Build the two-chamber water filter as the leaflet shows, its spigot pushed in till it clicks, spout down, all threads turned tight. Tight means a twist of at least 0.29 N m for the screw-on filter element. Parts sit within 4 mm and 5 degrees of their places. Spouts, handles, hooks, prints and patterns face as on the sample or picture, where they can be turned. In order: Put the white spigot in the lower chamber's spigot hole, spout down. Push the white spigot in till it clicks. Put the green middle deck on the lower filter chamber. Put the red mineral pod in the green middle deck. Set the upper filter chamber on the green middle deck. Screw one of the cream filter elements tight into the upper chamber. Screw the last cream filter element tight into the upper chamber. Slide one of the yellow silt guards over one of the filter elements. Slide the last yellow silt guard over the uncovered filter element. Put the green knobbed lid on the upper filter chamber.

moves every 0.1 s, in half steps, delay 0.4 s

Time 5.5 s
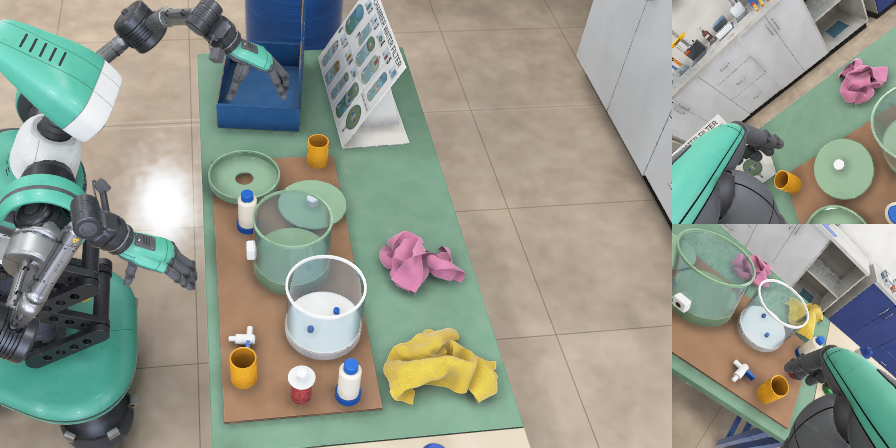C547 R430817510499600500599501515096t515488623i521606624m504606625r487607622l472604602e361835487 L470793625500600499401500485096t515512623i521394624m504394625r487393622l472396602e399789677

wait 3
Re488492500 L500502500e500494506
R500502500 Le498490508
Re476482498 Le496486510
Re474482498 Le498488510
Re472478499 L500502500e496482510
Re468474499 Le496480512
Re466472499 Le496478512
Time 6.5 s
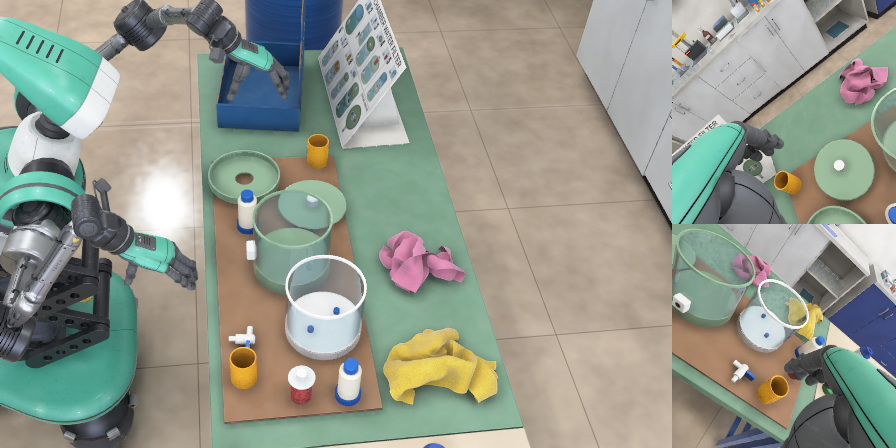C547 R430818510499600500599501515096t515488623i521606624m504606625r487607622l472604602e358834487 L470794625500600499401500485096t515512623i521394624m504394625r487393622l472396602e398788678

R500500500e464468499 Le494474514
Re464464499 Le494472512
Re462462499 L500502500e492470512
R500502498498500500500e462460499 Le492470512
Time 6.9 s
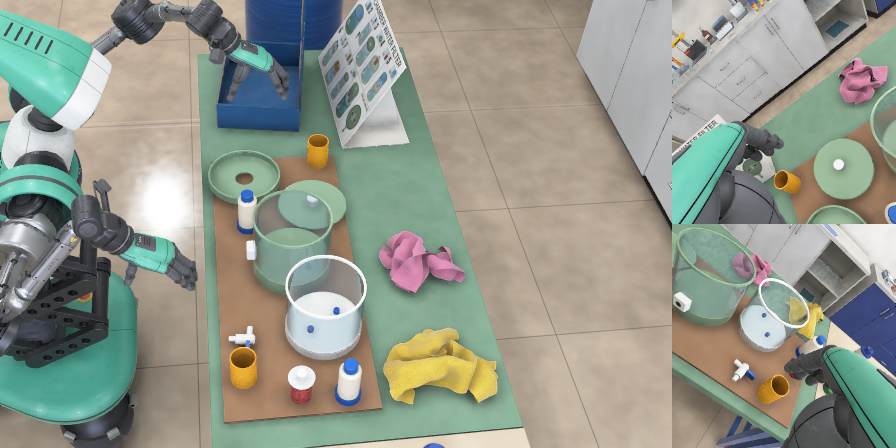C547 R430817510499600500599501515096t515488623i521606624m504606625r487607622l472604602e352829487 L470794625500600499401500485096t515512623i521394624m504394625r487393622l472396602e397784681

Re464458499 Le490468510
Re464456499 Le490468510
Re466454499 Le490468510
R500500500e466452499 Le490464508
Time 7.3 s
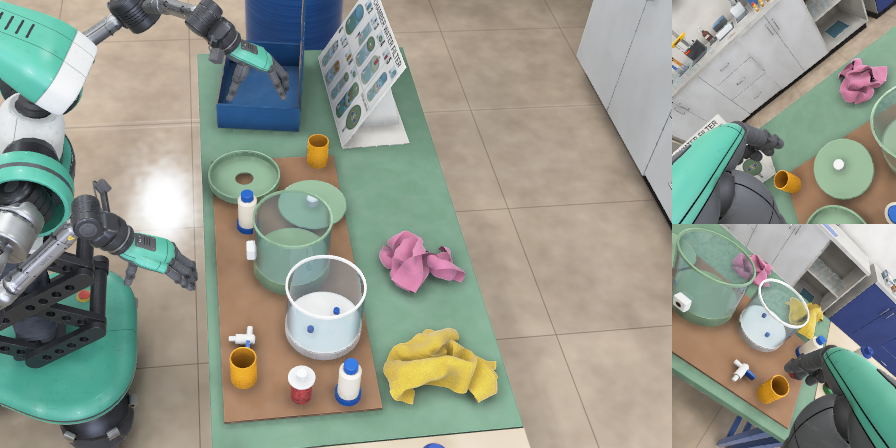C547 R430818510499600500599501515096t515488623i521606624m504606625r487607622l472604602e345821487 L470794625500600499401500484096t515512623i521394624m504394625r487393622l472396602e396778683

Re468450499 Le488464508
Re470450499 L498502500e490464506
R500500498e472450499 Le490466506
Re476450499 Le490466504
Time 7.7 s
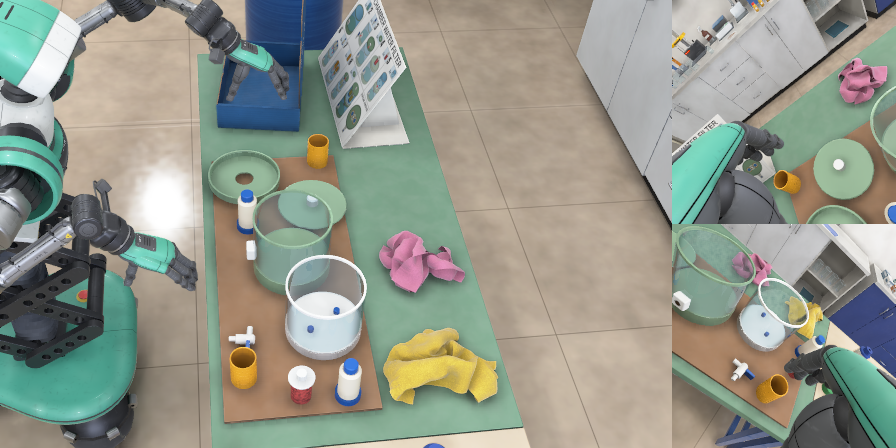C547 R430818510499600500599501515096t515488623i521606624m504606625r487607622l472604602e338812487 L470794625500600499401500484096t515512623i521394624m504394625r487393622l472396602e394771685

Re478452499 Le490466504
Re480450499 Le490466502
Re482454499 Le492468502
Re486458498 L498500502e492468502
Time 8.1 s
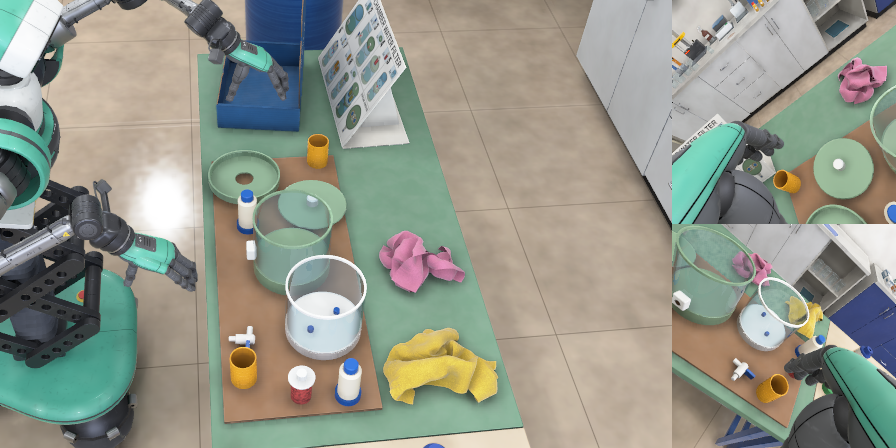C547 R430818510499600500599501515096t515488623i521606624m504606625r487607622l472604602e332802486 L470794625500600499401500484096t515512623i521394624m504394625r487393622l472396602e392764686

Re488458498 Le492468502
Re488458498 L498500500e492468500
R500500500498502500500e490462498 Le494472498
R500500498e492466498 Le496474498
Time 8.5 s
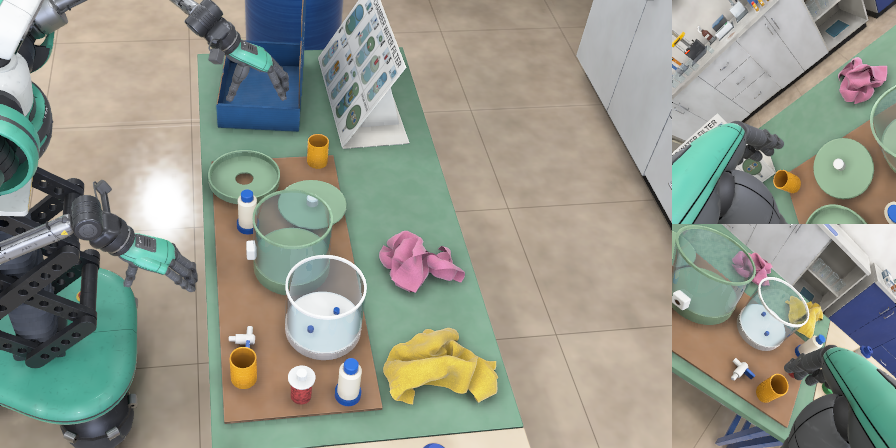C547 R430818510499600500599501516096t515488623i521606624m504606625r487607622l472604602e329792486 L470794625500600499401500484096t515512623i521394624m504394625r487393622l472396602e390757686

Re494470498 L500498500500502500500e496476498
Re494470498 Le496476498
Re494476500 Le498482498
Re496478500
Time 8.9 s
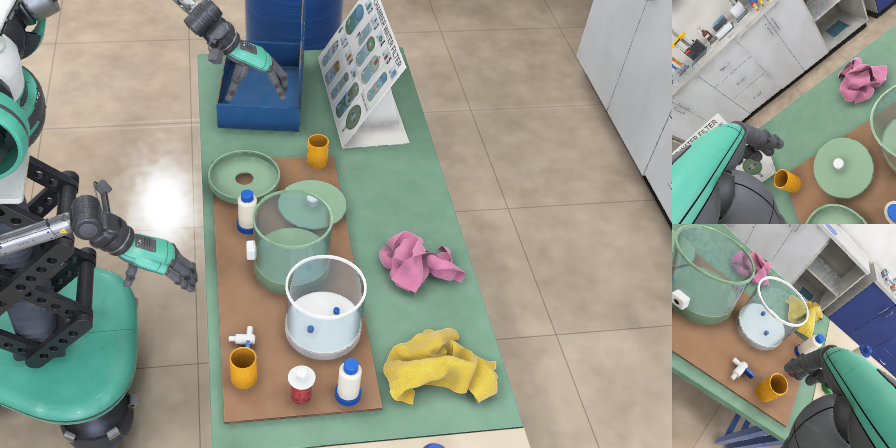C547 R430818510499600500599501515096t515488623i521606624m504606625r487607622l472604602e327784486 L470794625500600499401500484096t515512623i521394624m504394625r487393622l472396602e389751686

Re496476500 Le496482498
Re496480498 Le498488498
Re498486500 Le498488498
R500496500 L500496500
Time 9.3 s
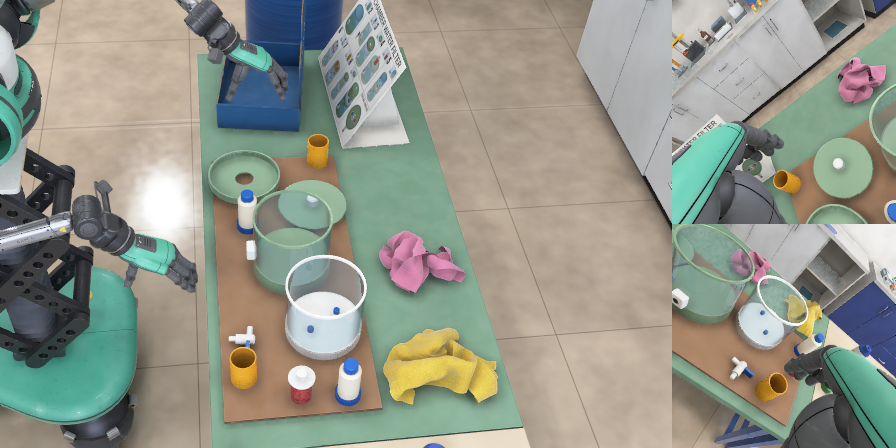C547 R430817510499600500599501515096t515488623i521606624m504606625r487607622l472604602e326779486 L470793625500600499401500485096t515512623i521394624m504394625r487393622l472396602e388747685

Re498490500 Le498492500
L498498500
hold
hold
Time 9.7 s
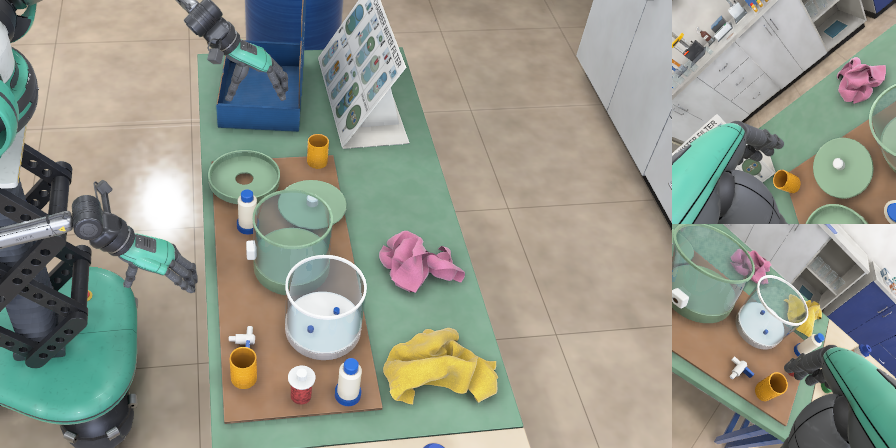C547 R430817510499600500599501515096t515488623i521606624m504606625r487607622l472604602e326776485 L470794625500600499401500485096t515512623i521394624m504394625r487393622l472396602e388744685

hold
hold
B501499500
B504495499
B511489498
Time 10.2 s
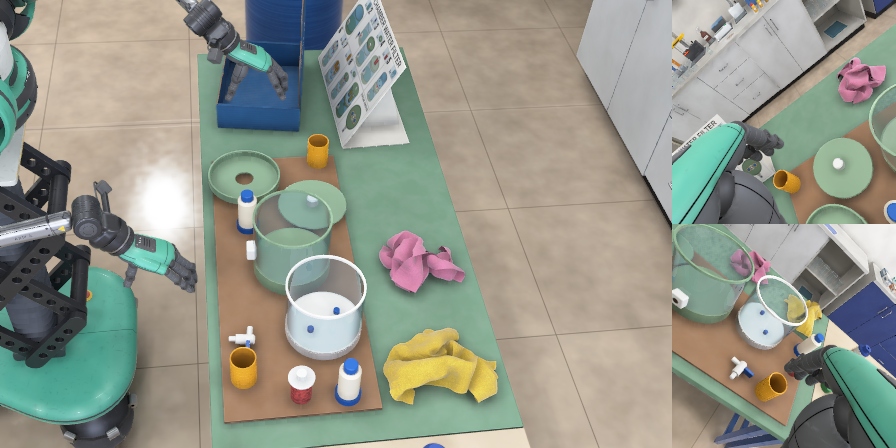C547 R430818510499600500599501515096t515488623i521606624m504606625r487607622l472604602e326775485 L470794625500600499401500485096t515512623i521394624m504394625r487393622l472396602e388744685

B518481497
B525473497
B531466496
B536461495
B540458494
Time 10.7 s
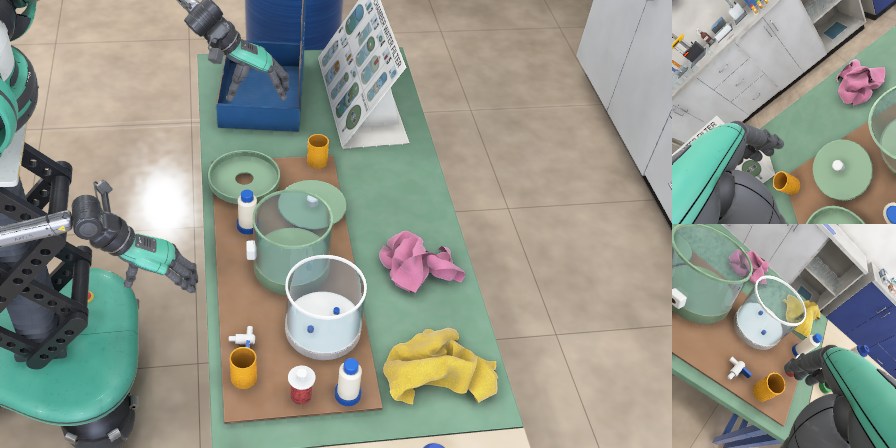C547 R432817508499600499599501514096t515488623i521606624m504606625r487607622l472604602e329775482 L472793623500600499401500485096t515512623i521394624m504394625r487393622l472396602e392744681

B542455494
B543454494
B543453493
B543454493
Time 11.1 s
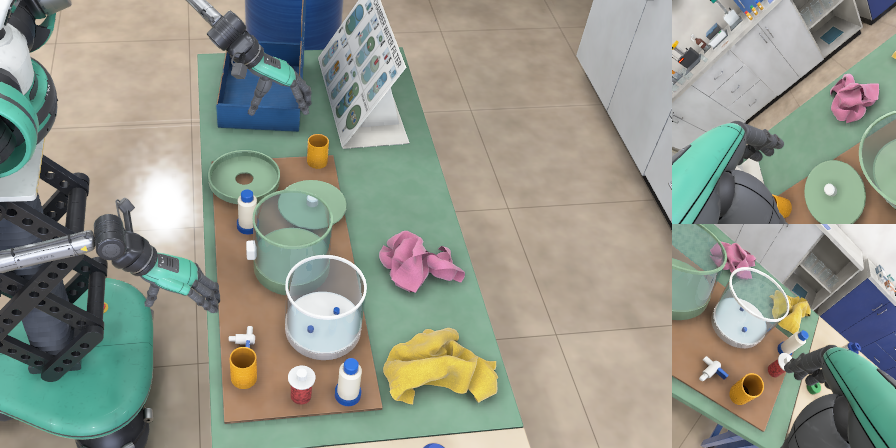C547 R446817494499600500599501513096t515488623i521606624m504606625r487607622l472604602e343775469 L488794608500600499401500486096t515512623i521394624m504394625r487393622l472396602e409744668

B541456494
B537461495
B532466496
B526472496
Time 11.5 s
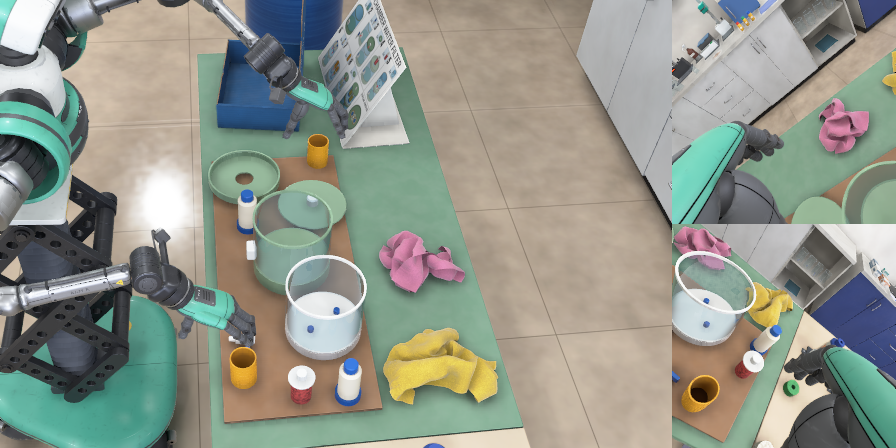C547 R464817476499600500599501511096t515488623i521606624m504606625r487607622l472604602e361775453 L508794589500600499401500488096t515512623i521394624m504394625r487393622l472396602e430744650

B520478497
B513486498
B506493499
hold
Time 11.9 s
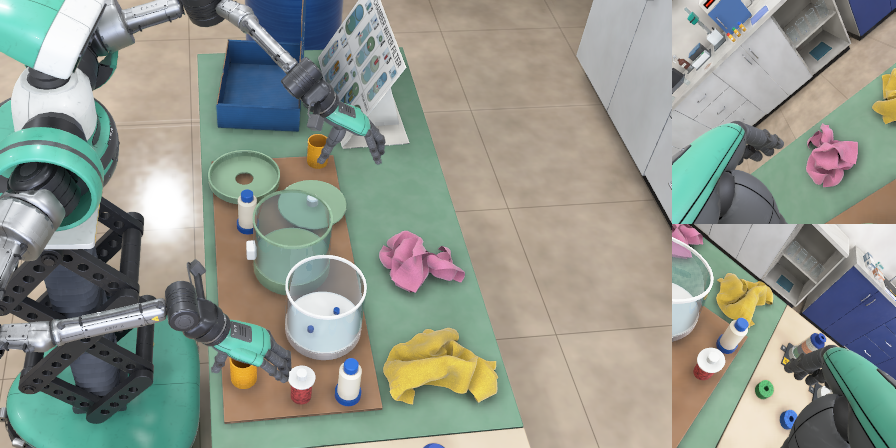C547 R480818460499600500600501510096t515488623i521606624m504606625r487607622l472604602e375775440 L525794573500600499401500490096t515512623i521394624m504394625r487393622l472396602e446744636

hold
hold
hold
hold
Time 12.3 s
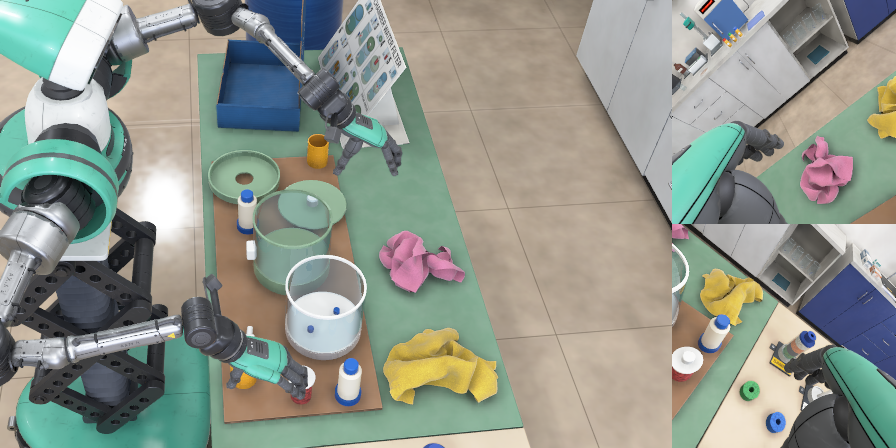C547 R484818455499600500600501509096t515488623i521606624m504606625r487607622l472604602e378775436 L530794567500600499400499490096t515512623i521394624m504394625r487393622l472396602e451744632

hold
hold
hold
E501501
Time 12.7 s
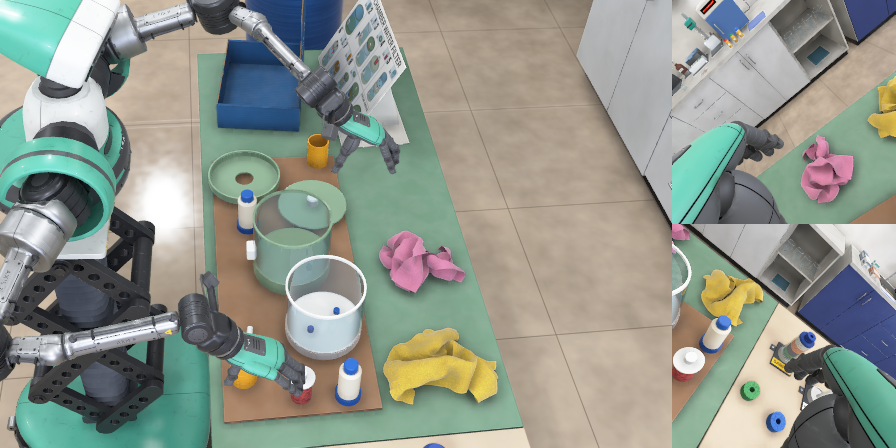C547 R483817455499600500600501509096t515488623i521606624m504606625r487607622l472604602e378775437 L529793568500600499400500490096t515512623i521394624m504394625r487393622l472396602e450744633

E507516
E520545
E535578
E546601
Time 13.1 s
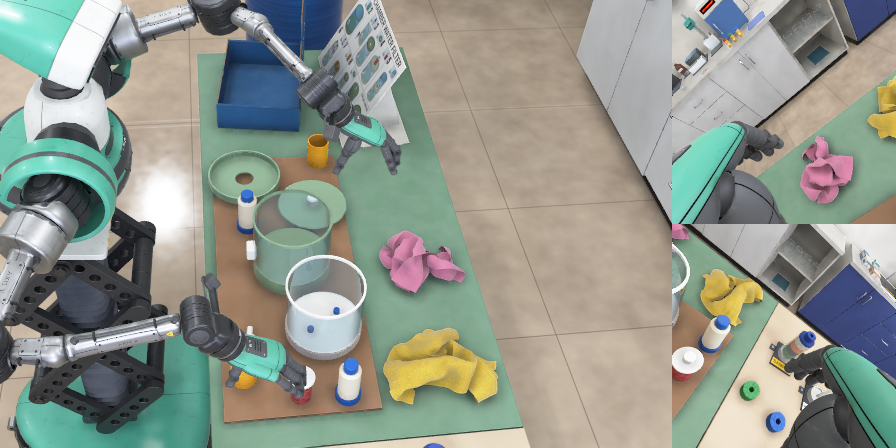C547 R483817455499600500600501509096t515488623i521606624m504606625r487607622l472604602e378775437 L529793568500600499400500490096t515512623i521394624m504394625r487393622l472396602e450744633

E548605
E540587
E525555
hold
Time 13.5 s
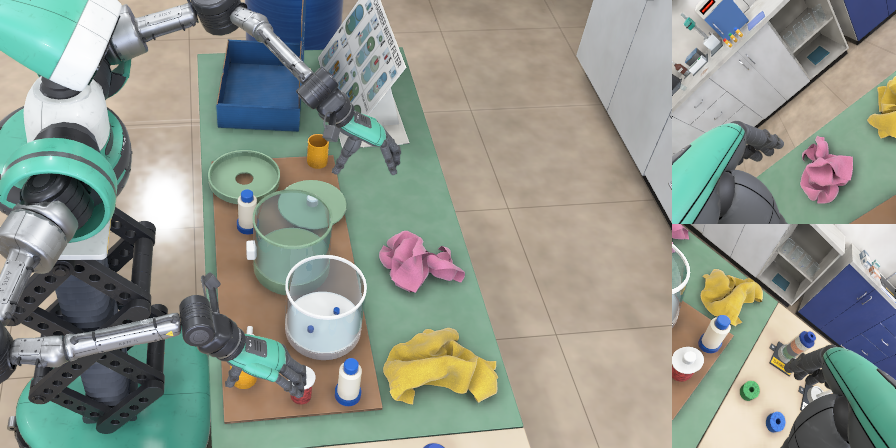C547 R484817455499600500600501509096t515488623i521606624m504606625r487607622l472604602e378775437 L529793568500600499400500490096t515512623i521394624m504394625r487393622l472396602e450744633

hold
hold
hold
hold
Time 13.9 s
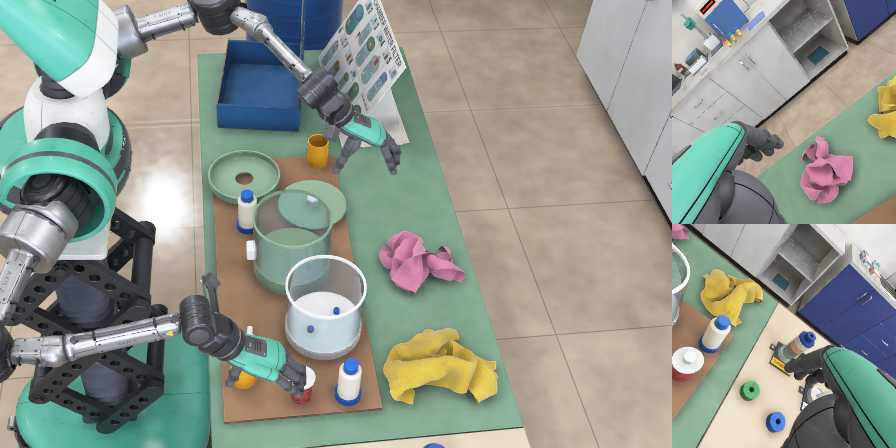C547 R484817455499600500600501509096t515488623i521606624m504606625r487607622l472604602e378775437 L529793568500600499400500490096t515512623i521394624m504394625r487393622l472396602e450744633

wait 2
Lr500504501
Li501500500m501500500r500524499l501512505
Li502500500m502500500r501558481l504543504
Li502500500r502559455l507562480
Lr503537450l505549456
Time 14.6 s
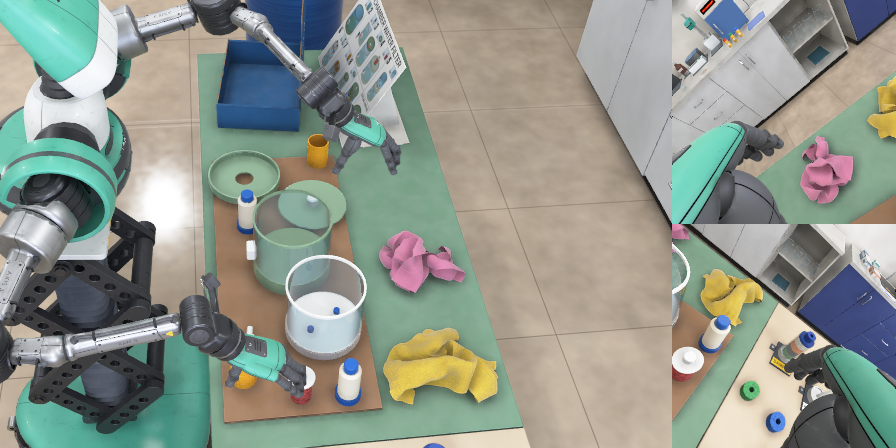C547 R484817455499600500600501509096t515488623i521606624m504606625r487607622l472604602e378775437 L529793568500600499400500490096t515512623i521394624m504394625r488394622l472396602e450744633

Lr501510469l503521458
Lr501501490l500501476
Lr500500498l501500495
Lr500499495l501499497
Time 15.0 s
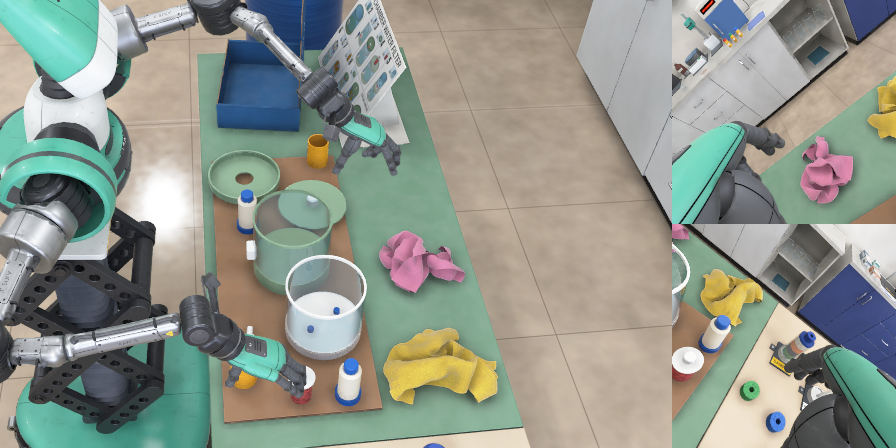C547 R483817455499600500600501509096t515488623i521606624m504606625r487607622l472604602e378775437 L529793568500600499400500490096t515512623i523394624m506394625r490460581l478460584e450744633

Ri499500500m500490500r500497501
Ri497500500m500466493r500476499l501488505 Lr500500498l500500498
Ri495500500m501445471r501442481l505457504 Lr500500499l500500499
Ri495500500m502452457r502441455l507438480
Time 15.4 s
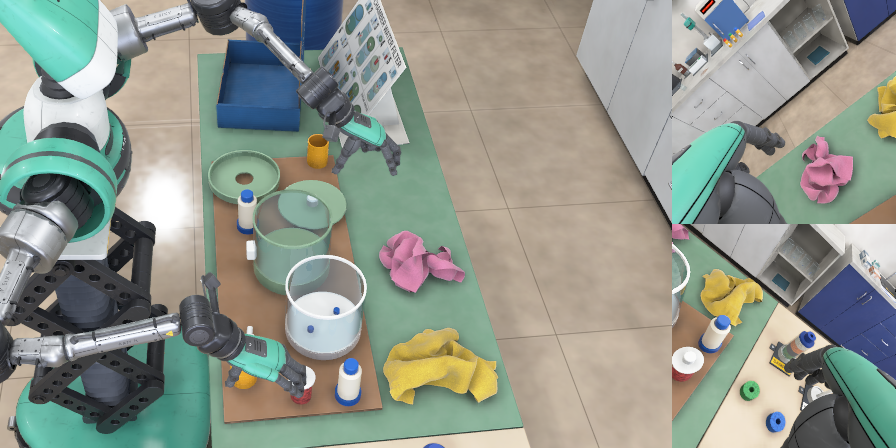C547 R483817455499600500600501509096t515488623i521606624m504606625r487607622l472604602e378775437 L529793568500600499400500490096t515512623i523394624m506394625r490460569l479462562e450744633

Rm501474462r503463450l505451456
Rl503479459
Rm501498493r501499489
Rm501500495l500501492
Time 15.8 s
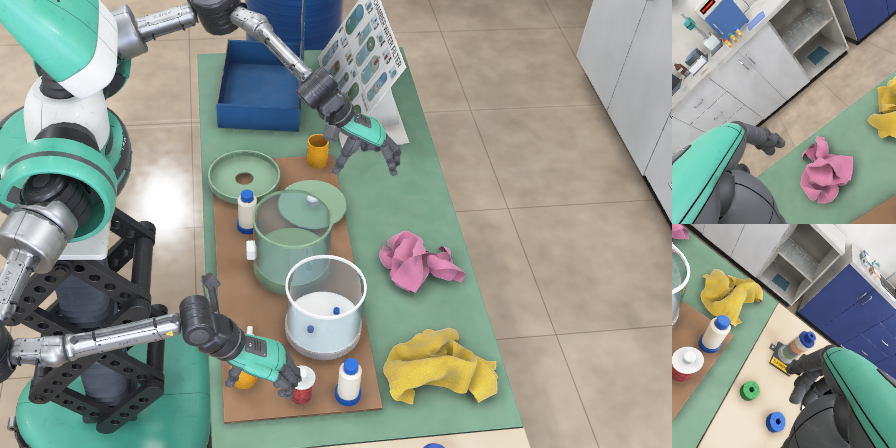C547 R483817455499600500600501509075t515488623i516605624m505551598r488550602l476559604e378775437 L529793568500600499400500490096t515512623i523394624m506394625r490460566l479461560e450744633

Rr500500498
Rr500501496l500501497
hold
hold
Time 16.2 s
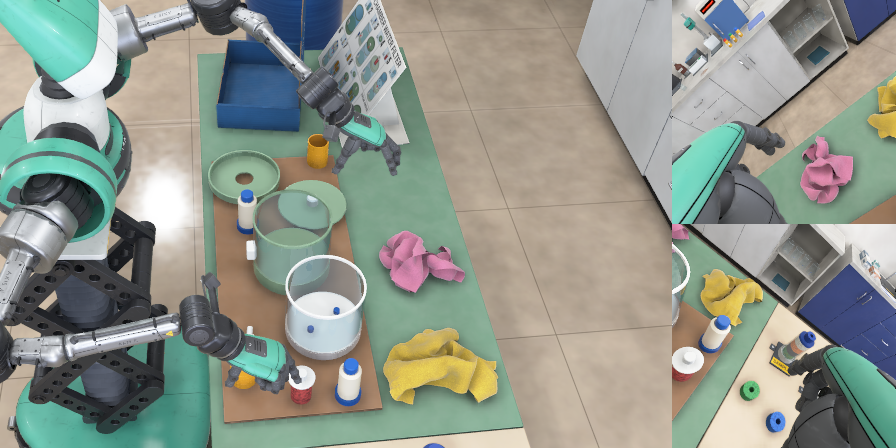C547 R483817455499600500600501509071t515488623i515605624m506543577r490539570l479538563e378775437 L529793568500600499400500490096t515512623i523394624m506394625r490460566l479461559e450744633

hold
hold
hold
hold
hold
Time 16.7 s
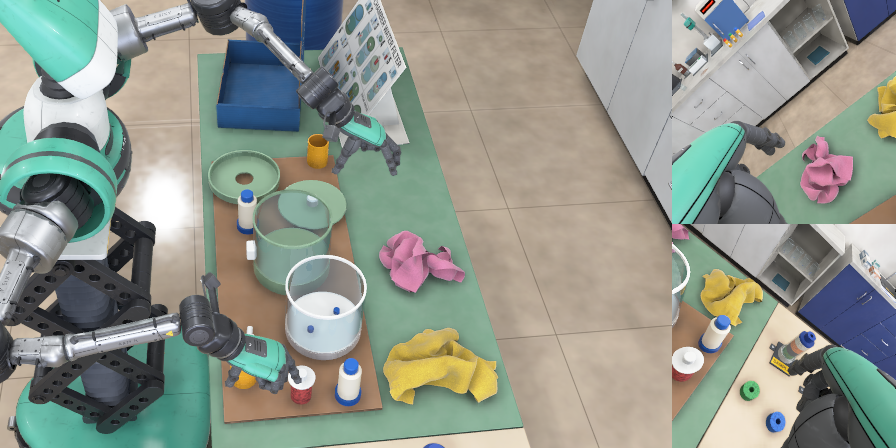C547 R483817455499600500600501509072t515488623i515605624m507544575r490540566l479539560e378775437 L529793568500600499400500490096t515512623i523394624m506394625r490460566l479461559e450744633

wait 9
Re502516502
Re505532505
R498500498e503546509
Re505542509
Re506546511
Re508544511
Re510546514
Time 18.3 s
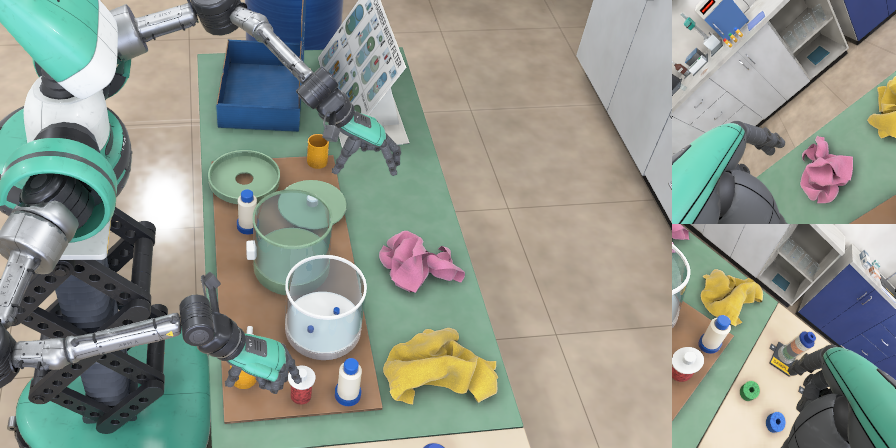C547 R483817455499600500600501509072t515488623i515605624m507544575r490540566l479539560e378780437 L529794568500600499400500490096t515512623i523394624m506394625r490460566l479461559e450744633

R498500500t500501500i500496501e512546516 Lt500499500i501503501m500501500
R496502510500496502500t500506502i500488502e512544516 L496508501t500494501i501510501m500507500
R494508523502490502500t500511501i500483501e506530511 L491522505t500488501i500514501m500512500
R489516543502482500500t500515501i500486501 L482542511t500486501i500512500m500512500
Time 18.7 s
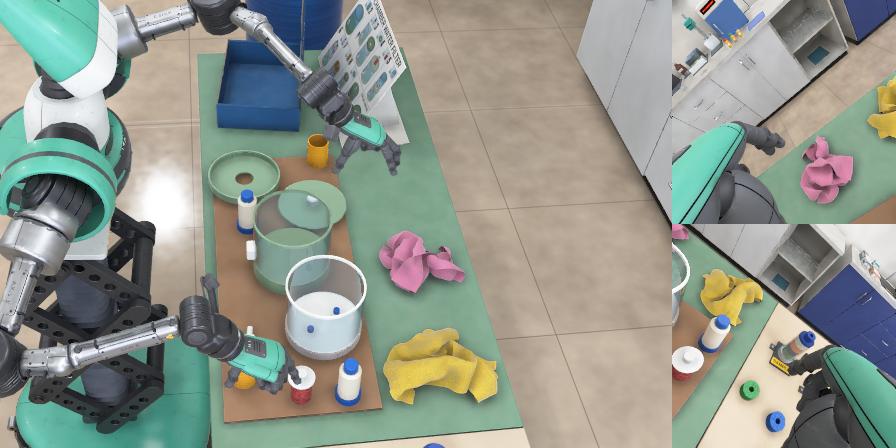C547 R483817455499600500600501510072t515488623i515605624m507544575r490540566l479539560e379789440 L529793568500600499400500490096t515512623i523394624m506394625r490460566l479461559e450744633

R486522561504472501500i500489500 L475560516500502500500t500488500i500511500m500512500
R481526576506464503500t500510500i500488500 L466576521t500489500i500511500m500512500
R480528584506460503500t500511500i500489500 L464586522t500487500i500511500m500512500
R480530586506460503500t500511500i500494500 L462592522t500487500i500511500m500512500e495526532
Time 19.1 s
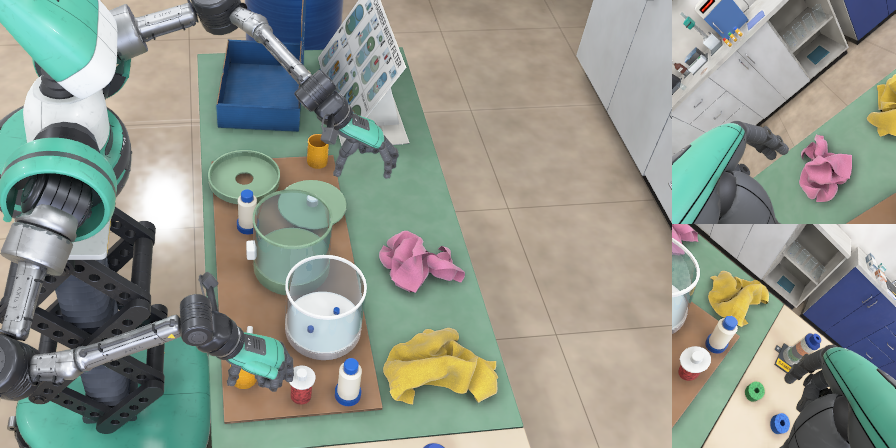C547 R482819460499600501599501516052t515499625i515589625m507544575r490540566l479539560e381796442 L528798569500600499400500490079t515501624i524409626m506405625r490460566l479461559e450745635

R480530586506460501500t500510500i500495500 L462590522502502500500t500489500i500512500m500512500e496526526
R480530584506460503500t500500499i500498500 L464584520t500490500i500513500m500512500e496528524
R480528584506460503500t500510498i501485497m500500498r500500499l500500499 L468574519500502500500t500491500i500511500m500512500e497526520
R480530584508462503500t500501500i500499500m499500500r499500500 L475560516t500490500i500506500m500505500
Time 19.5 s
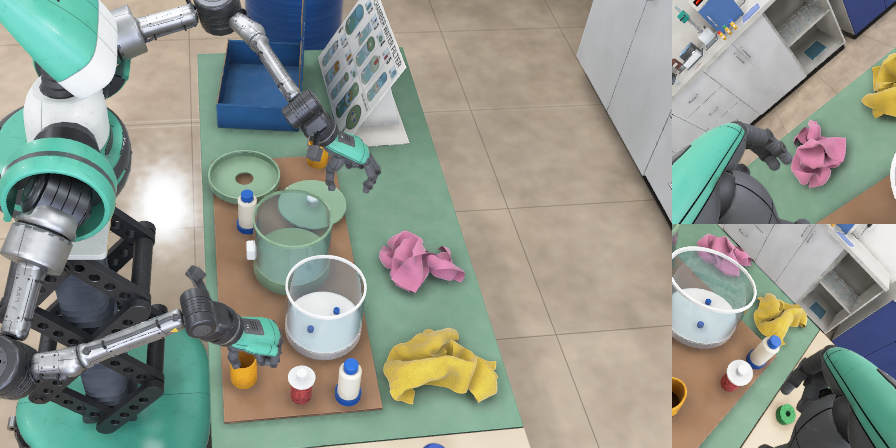C547 R478825476497600503591502541032t515512625i515576626m507544575r490540566l479539560e380797443 L521814573500600499400500491050t515486624i524422626m506420625r490460566l479461559e450751642

R482530584508462501500t500504500 L482538509t500497500i500503500m500505500
R483536580506460501500m500500501e537474486 L489522504t500496500m501503500
R484538574506460501500l500500501 Lt500496499i500503499m500503499
R485544564506460503500 Lt500499500i500501500m500501500
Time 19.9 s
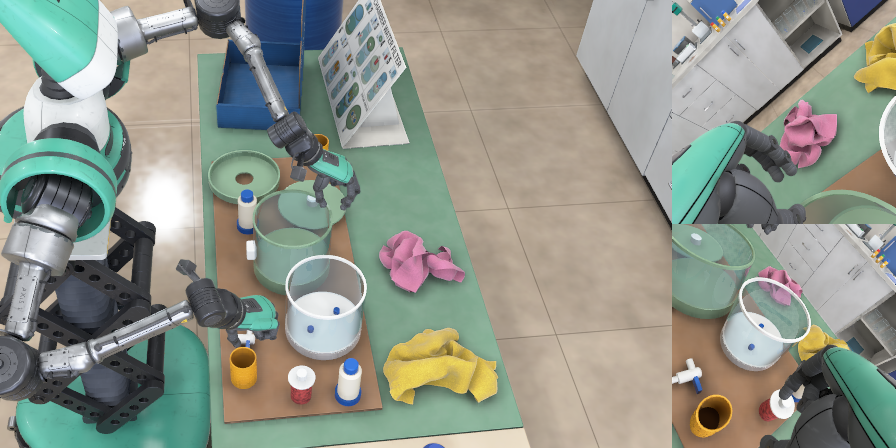C547 R474830493494600506576501565020t515520624i516567624m506544573r490540566l479539559e384795441 L515830577501600500400501492024t515474625i524436626m506434625r490460566l479461559e449756646

R488550559508460503500 Lt500499500i500499500
R490558547506462501500l501500500e554498503 Li500499500
R492562539506462501500e540540519 Lt500499500
R493568533508462503500
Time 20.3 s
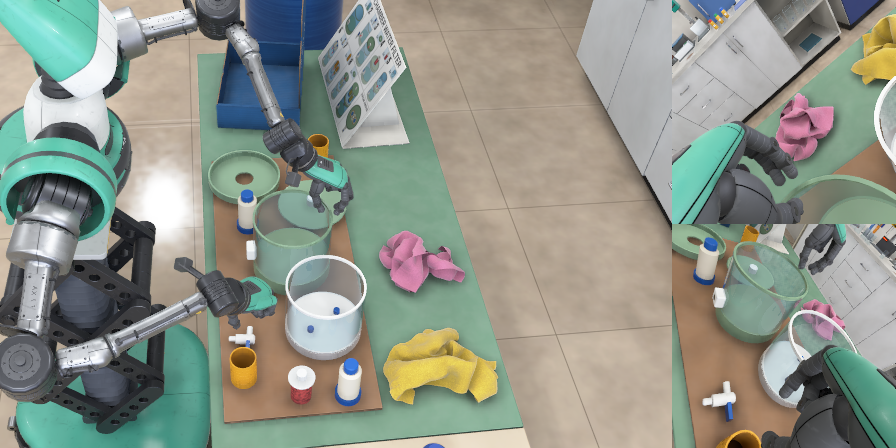C547 R470838509490599507555499584023t515520624i515573626m506544574r490540566l478539560e393789438 L513832578501600500400501492017t515470624i524438625m506437625r490460566l479461559e449757647

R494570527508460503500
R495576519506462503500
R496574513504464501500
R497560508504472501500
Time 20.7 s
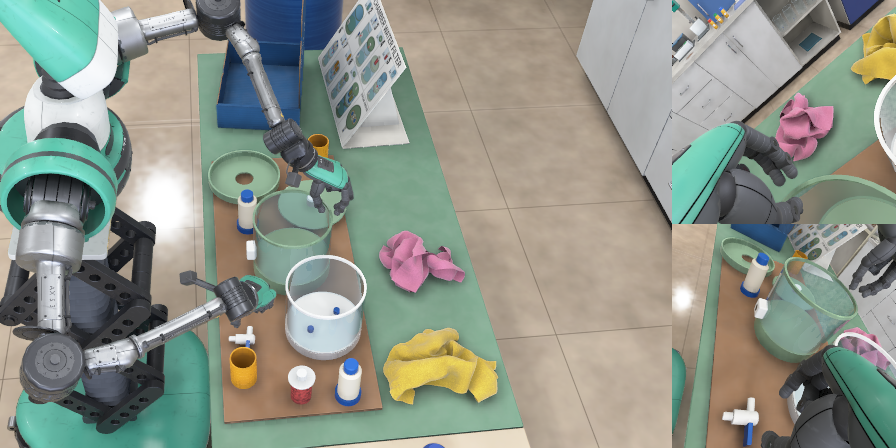C547 R468850517486599509530496595022t515521624i515573626m506544574r490540566l479539560e403794441 L513832578500600500400500492018t515470624i524438625m506437625r490460566l479461559e449757647

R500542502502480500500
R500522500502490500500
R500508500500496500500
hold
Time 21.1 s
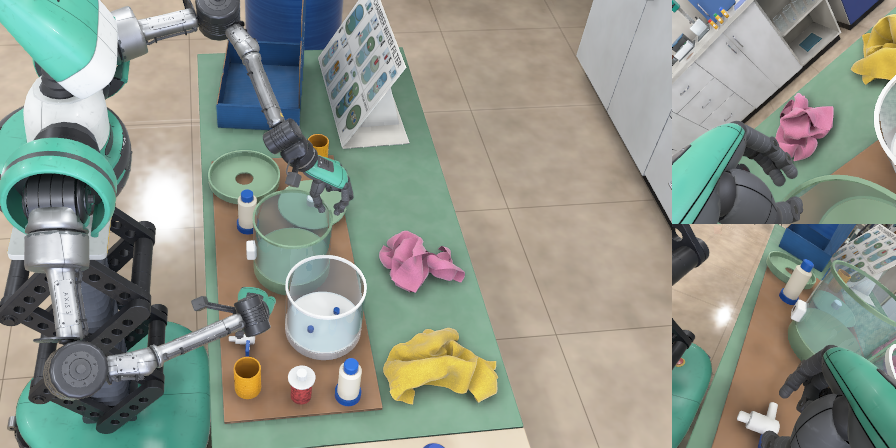C547 R467865521483598509506492600022t515521624i515573626m506544574r490540566l479539560e407807449 L513833578500600500400500492017t515469624i524438625m506437625r490460566l479461559e449757646

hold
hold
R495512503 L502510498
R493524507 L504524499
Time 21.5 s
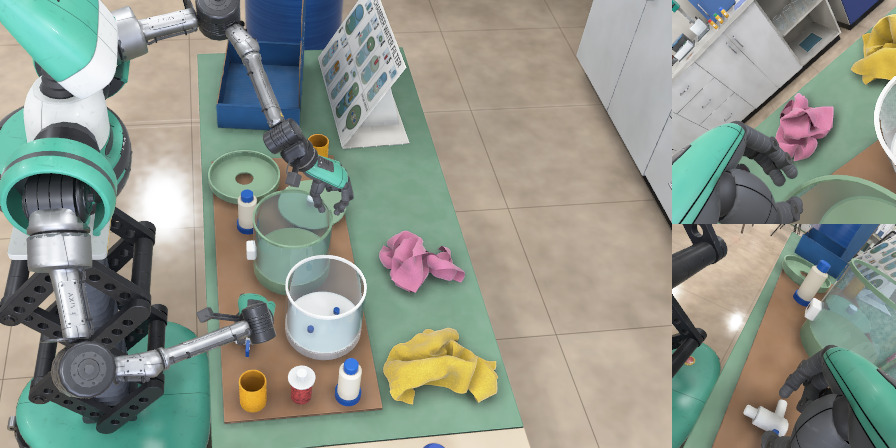C547 R467868521483598508501492600022t515521624i515573626m506544574r490540566l479539560e408809451 L513832578500600500400500492017t515469624i524438625m506437625r490460566l479461559e449757646

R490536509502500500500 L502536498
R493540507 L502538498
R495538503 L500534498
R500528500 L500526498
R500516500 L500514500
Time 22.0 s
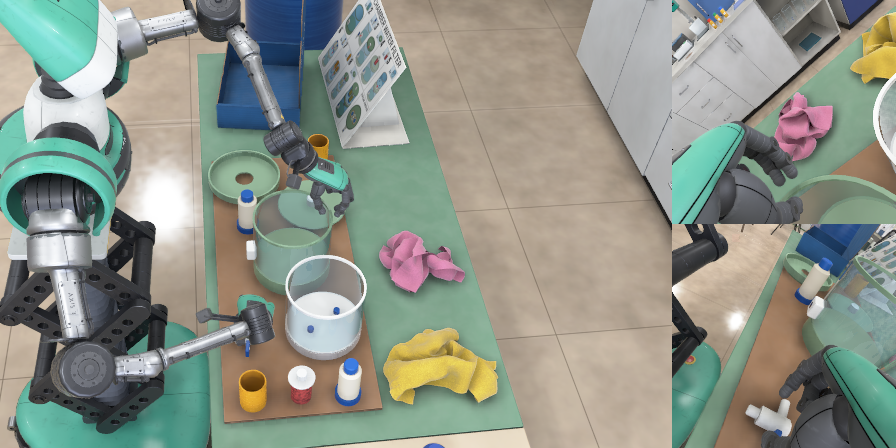C547 R467871522483598508501492600022t515521624i515573626m506544574r490540566l479539560e408810452 L514836577500600500400500492017t515469624i524438625m506437625r490460566l479461559e449759646

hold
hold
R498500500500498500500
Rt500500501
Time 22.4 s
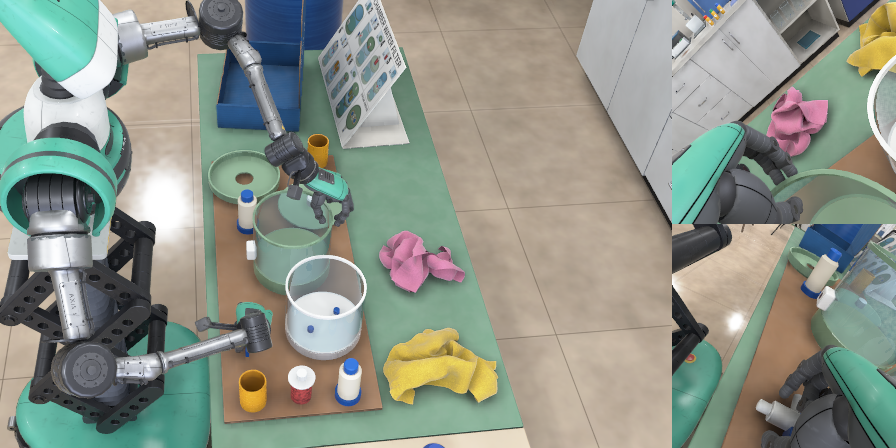C547 R466878522483598509501491600022t515521624i515573626m506544574r490540566l479539560e407813454 L514842577500600500400500492017t515469624i524438625m506437625r490460566l479461559e450762644

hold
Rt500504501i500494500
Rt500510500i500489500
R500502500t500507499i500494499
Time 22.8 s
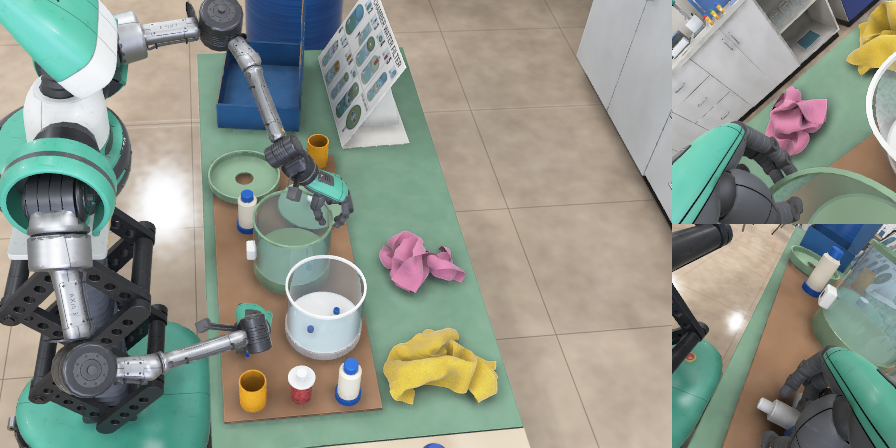C547 R466878522483598509500491600022t515521624i515573626m506544574r490540566l479539560e407813454 L514842577500600500400500492017t515469624i524438625m506437625r490460566l479461559e450763645

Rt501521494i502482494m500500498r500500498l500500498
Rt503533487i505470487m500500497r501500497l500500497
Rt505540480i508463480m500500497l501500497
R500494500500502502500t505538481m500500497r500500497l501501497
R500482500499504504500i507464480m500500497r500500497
